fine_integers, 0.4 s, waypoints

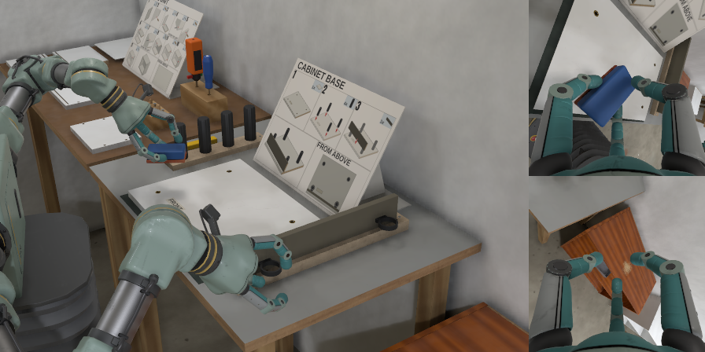R 503 -358 207, 71 29 -64, 62 -69 38, 46, tips 0 -31 147, 26 16 146, -26 15 146. L 429 293 154, 65 -17 -74, 72 -19 67, 49, tips 0 32 147, 29 -16 147, -29 -16 146. Base. Camera 270 -1214 858, 22 86 -47, 96 -27 -3
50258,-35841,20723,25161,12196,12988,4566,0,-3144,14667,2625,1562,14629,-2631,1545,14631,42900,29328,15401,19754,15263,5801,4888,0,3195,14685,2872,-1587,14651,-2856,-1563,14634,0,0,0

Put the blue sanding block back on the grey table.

50262,-35852,20719,25159,12188,12976,4604,0,-3141,14672,2650,1590,14638,-2657,1572,14640,38228,43486,8092,20568,13302,5430,3392,0,3213,14697,-721,-883,13051,646,-1062,13233,-12,11,2
